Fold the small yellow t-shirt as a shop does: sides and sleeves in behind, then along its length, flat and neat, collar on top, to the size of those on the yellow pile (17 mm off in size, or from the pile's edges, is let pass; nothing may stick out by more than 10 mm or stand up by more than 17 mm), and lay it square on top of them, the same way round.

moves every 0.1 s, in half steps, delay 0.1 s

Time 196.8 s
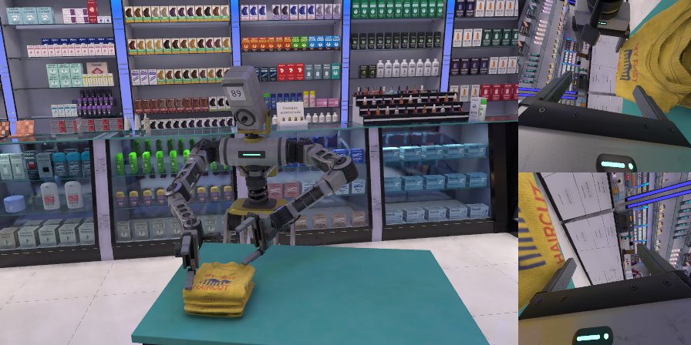C514 R446630501505516402501401484110e416611622 L482628532436517425511599513110e576584599

R503484500 L497488480
R503486500 L498492473
R502486501 L495492466
R503488500 L495494461
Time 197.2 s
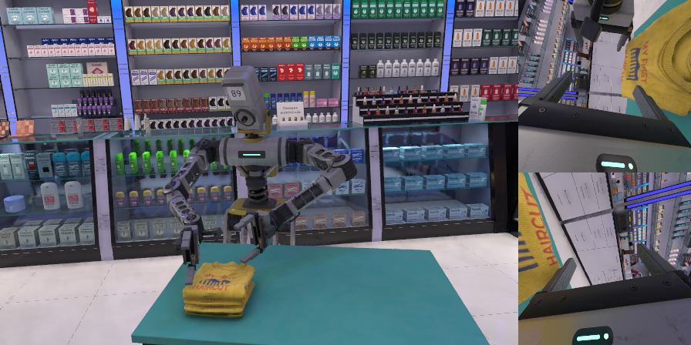C514 R446627501505516402501401484110e416610621 L482625528436517425511599513110e575584598

R506488499 L494494455
R510490500 L493496450
R514492501 L494498445
R518492499 L493498440
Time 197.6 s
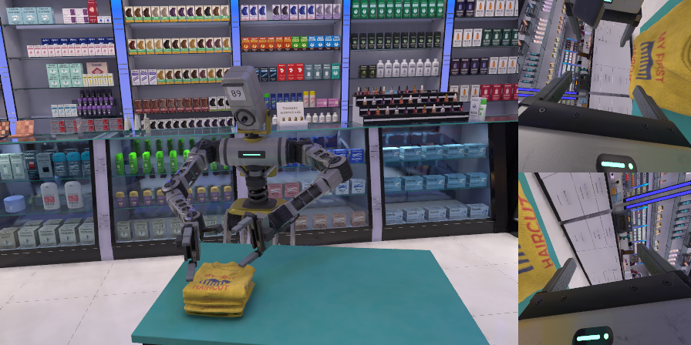C514 R448625501505516402501401484110e416608621 L480624517436517425511599513110e569586596

R521494498 L491496436
R520496500e509492492 L493498440
R517496500 L494500448
R513496500 L498500463
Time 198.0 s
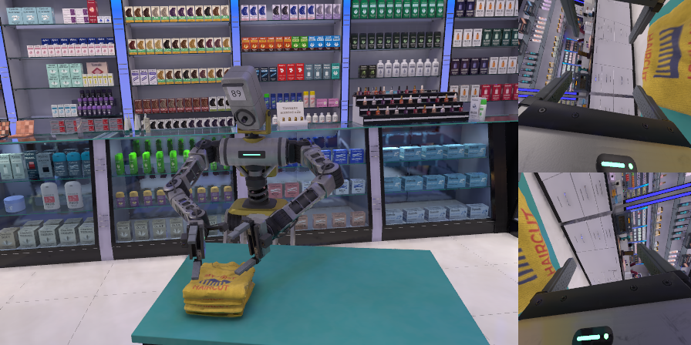C514 R452624501505517402501401484110e417607620 L479623506436517425511599513110e562592595

L498502479
R503500500 L500500490
hold
hold
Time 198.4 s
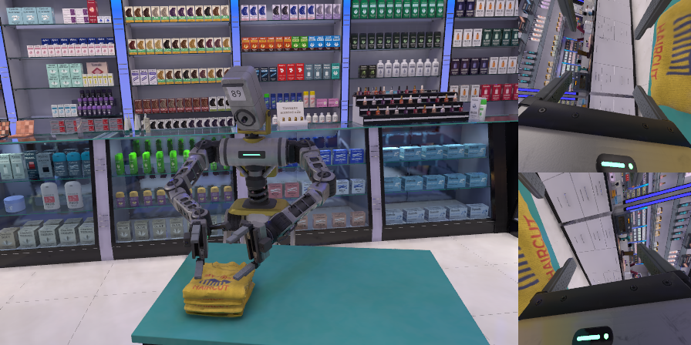C514 R453623501505516402501401484110e418607619 L478624500436517425511598513110e558598596

hold
hold
R500506500 L495504496
R500512497 L490508493
R500520497 L486516489
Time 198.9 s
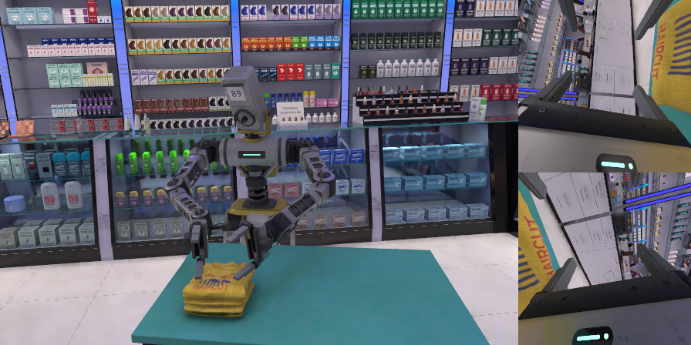C514 R453624501505516402501401484110e419607619 L477624500436517425511599513110e556600596

R499526494 L486520485
R498530496 L487526488
R500530497 L493530492
R500530500 L498530496
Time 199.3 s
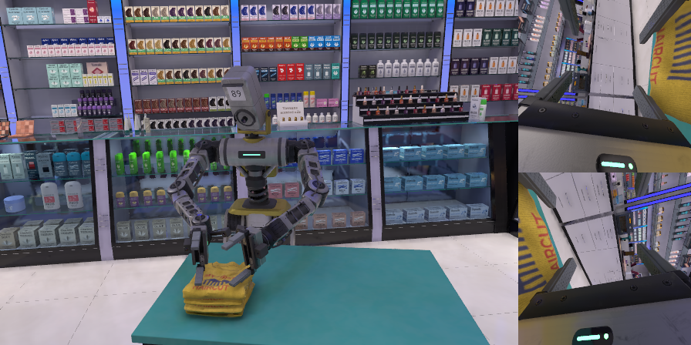C514 R453628500505516402501401484110e421610619 L475628497436517425511598513110e549608598

R500530500 L501532498
R498530499 L500532500
R500528500 L500530500
R500522500 L500524500
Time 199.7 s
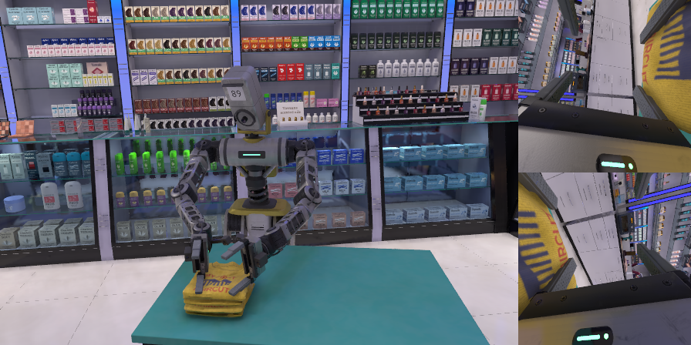C514 R453636500506516402501401484110e425614620 L475635497436517425511599513110e541615602

R500518500 L500518500
hold
hold
hold
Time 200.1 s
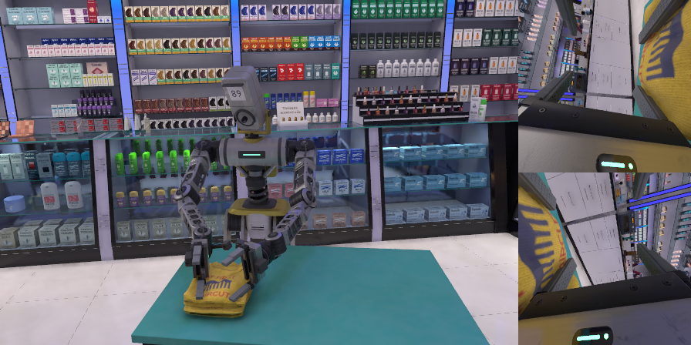C514 R453639500505516402501401484110e427615620 L475638497436517425511599513110e539616603

hold
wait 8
R500502500 L500504500
R500506500 L500506500
R500508500 L498506499
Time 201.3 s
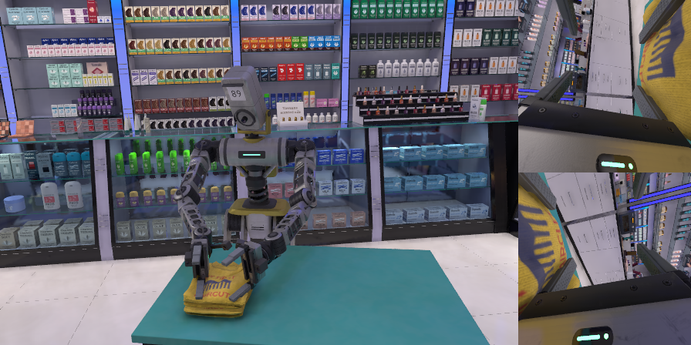C514 R453639500505516401501401484110e427615620 L475638497436517425511599513110e539616603

R500508500 L500506500e482508504
R502510501 L498504499e472512511
R502510501 L500512500e468510513
R500508500 L502514501e480508510
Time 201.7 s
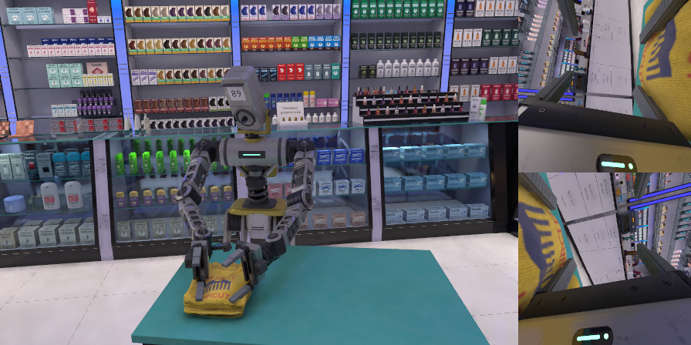C514 R453640500505516401501401484110e428616621 L474640497436517425511599513110e533618605

R500506500 L503510502e494506505
R500506500
hold
hold
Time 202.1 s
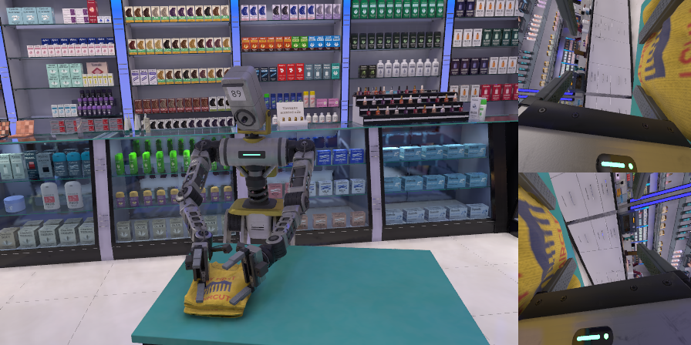C514 R453641500505516402501401484110e429616621 L475641497436517425511599513110e532619605

hold
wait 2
R498496499 L498498499
R500490500 L500492497500502500500
R500480500 L500482497
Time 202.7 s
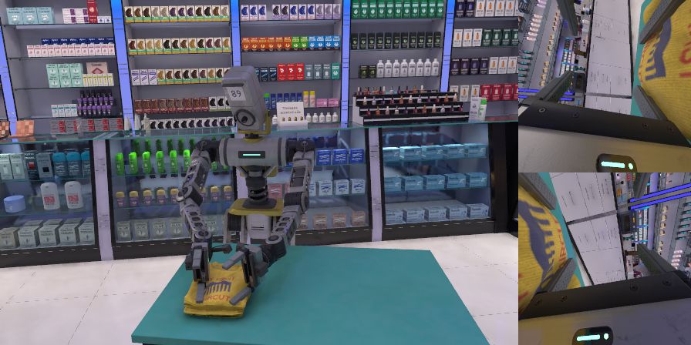C514 R453641500505517402501401484110e429616621 L475641497436517425511599513110e532618605

R500474500 L501474498500504500500
R502468501 L500466500500506500500
R502466501 L502460501500508500500
R503466500 L500458503500508500500
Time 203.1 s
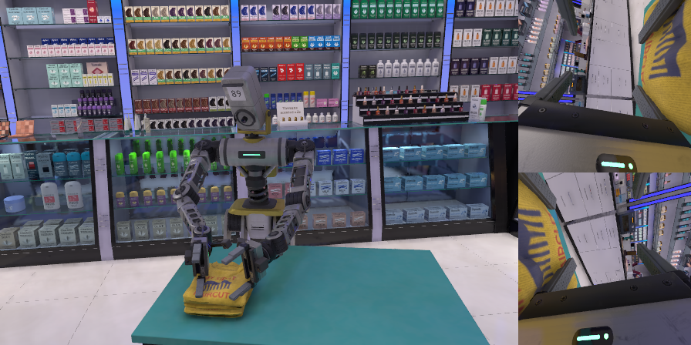C514 R453635500505516402501401484110e424613620 L475635497433517428512599513110e535618604

R503470500 L503460502500508500500
R503472500 L503470502500510500500
R506476499 L505478504500510500500
R514478498 L510486510500508500500
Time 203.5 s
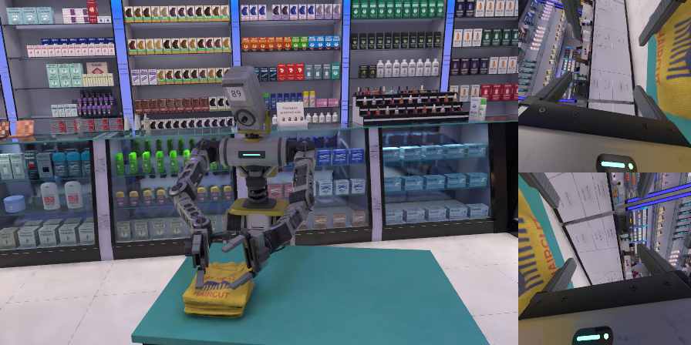C514 R454630500505516402501401484110e422611620 L475628497429517432512599512110e537616603

R524478498 L516488519500508500500
R532488497 L524494528500510500500
R532498497 L526494535500510500500
R530508497 L530496540500510500500
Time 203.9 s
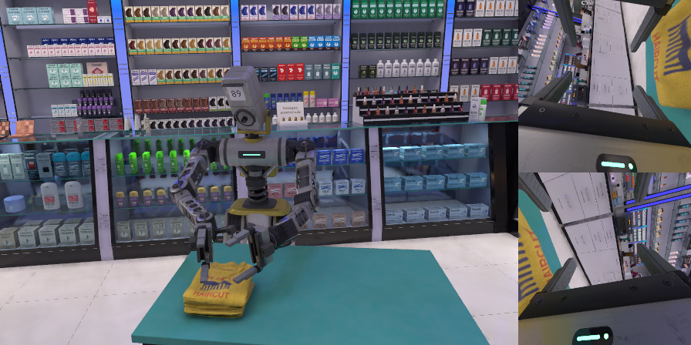C514 R458626499505516402502401484110e424609618 L478625501425517436513598511110e543619604

R527516498 L529494545500510500500
R517522498 L529496545500510500500
R506524499 L523498545500510500500
R500526500 L517500543499508502500
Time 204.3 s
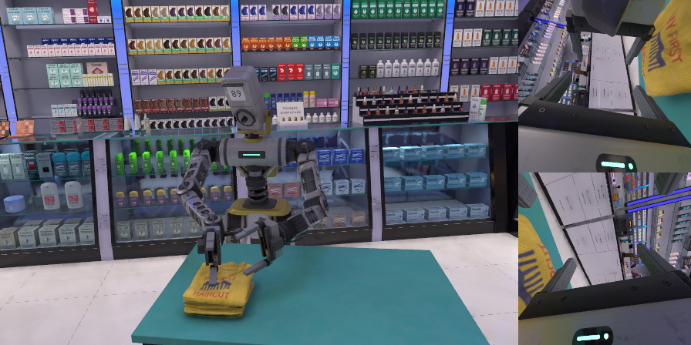C514 R464628499505516401501401484110e430610618 L485624510421518442514598510110e553626609

R500528500 L513500540499508502500
R500530500 L511502538502510501500
R500534500 L511502538500510500500
R498534499 L510506540500510500500
